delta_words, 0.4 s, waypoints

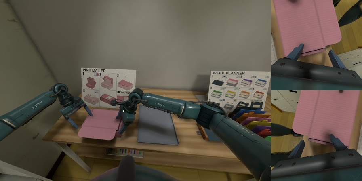R -90 477 307, -45 88 -13, -31 -2 95, 85. L -305 477 332, 41 88 -23, -52 2 -85, 86. Base. Head -4 38. Camera 570, 0 61 79, 100 0 0

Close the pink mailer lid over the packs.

R up 9 away 6 tipaway 10 tipright 1 close 1 L up 9 away 5 tipaway 10 tipright 1 close 1 B500500500
